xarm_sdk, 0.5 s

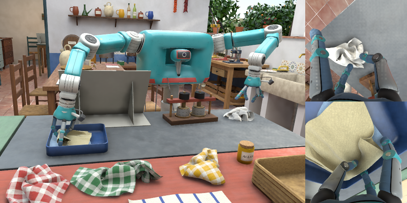R 467 -659 33, -3 -17 -98, -8 -98 18, 0, tips 0 -1 123, 75 0 122, 0 11 123, -75 0 122. L 377 299 117, -3 0 -100, 99 11 -3, 26, tips 0 20 123, 92 0 112, 0 -20 123, -96 0 109. Base. Camera 1489 -644 452, -91 32 -26, 32 95 4
right.set_servo_cartesian([466.5, -659.1, 32.7, 169.8, 0.9, -4.8])
right.set_gripper_position(0)
right.move_thumb(0.0, -1.3, 123.1)
right.move_index(75.3, 0.0, 121.7)
right.move_middle(0.0, 11.2, 122.8)
right.move_ring(-75.0, 0.0, 121.7)
left.set_servo_cartesian([376.8, 299.2, 116.8, -178.1, -0.2, 96.4])
left.set_gripper_position(178)
left.move_thumb(0.0, 20.0, 123.2)
left.move_index(92.0, 0.0, 112.2)
left.move_middle(0.0, -19.9, 123.3)
left.move_ring(-96.0, 0.0, 108.8)
base.move(0.0, 0.0, 0.0)

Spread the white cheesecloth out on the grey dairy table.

right.set_servo_cartesian([466.7, -659.0, 32.8, 169.8, 0.9, -4.8])
right.set_gripper_position(176)
right.move_thumb(0.0, -19.8, 123.5)
right.move_index(75.5, 0.0, 121.2)
right.move_middle(0.0, 19.7, 123.2)
right.move_ring(-75.7, 0.0, 121.8)
left.set_servo_cartesian([377.0, 299.2, 116.7, -178.0, -0.2, 96.4])
left.set_gripper_position(179)
left.move_thumb(0.0, 19.8, 123.2)
left.move_index(96.0, 0.0, 108.2)
left.move_middle(0.0, -20.4, 123.4)
left.move_ring(-96.3, 0.0, 108.5)
